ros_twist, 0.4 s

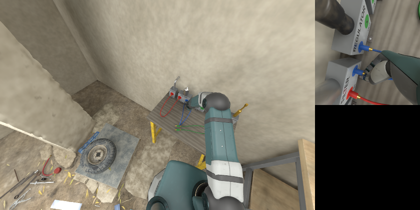R 708 252 53, 66 61 -43, -9 -51 -85, 0, tips 13 38 124, 16 55 127, 6 44 64. Base. Camera 6 208 856, 55 28 -79, 45 -89 0

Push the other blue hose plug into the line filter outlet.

twist: {linear: {x: -0.032, y: 0.003, z: -0.010}, angular: {x: 0.01, y: 0.00, z: 0.02}}
gripper: {position: 0.000}
thumb: {thumb_x: 0.000, thumb_y: 0.000, thumb_z: 0.000}
index: {index_x: 0.000, index_y: 0.000, index_z: 0.000}
middle: {middle_x: 0.000, middle_y: 0.000, middle_z: 0.000}
cmd_vel: {linear: {x: 0.002, y: 0.000}, angular: {z: -0.004}}
